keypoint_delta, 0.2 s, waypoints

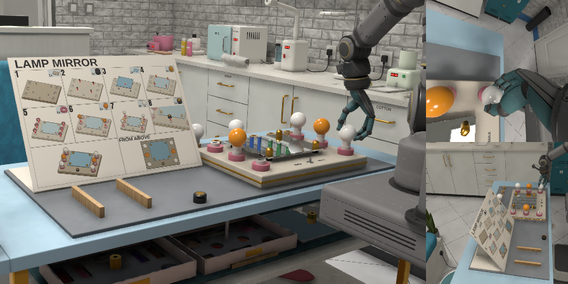R 363 294 1351, -45 89 5, 88 46 -10, 34, tips 11 15 104, 21 61 105, 5 61 105. Base. Camera 1234, 1 24 97, 100 -4 0

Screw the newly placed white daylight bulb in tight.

R495499483525507540493493522t505521495i498488497m500488496 B500500500
